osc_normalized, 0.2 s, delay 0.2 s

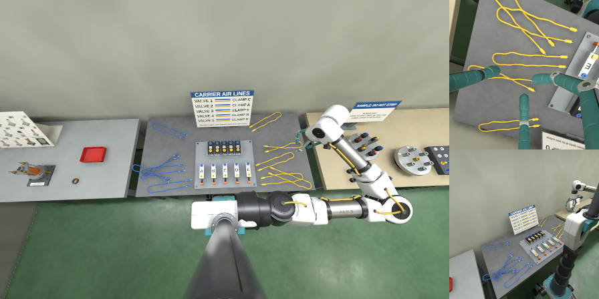R 340 -445 338, 0 0 -100, 16 99 0, 45, tips 0 -47 199, 17 10 200, -17 10 200. Base. Head -2 69. Camera 29 -14 1137, 36 -1 -93, -4 -100 -1

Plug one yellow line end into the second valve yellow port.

[0.033, 0.023, -0.044, 0.003, -0.012, -0.234, 0.48, 0.000, 0.000, 0.000, 0.000, 0.000, 0.000, 0.000, 0.000, 0.000, 0.000, 0.000, 0.000, 0.000, 0.000]
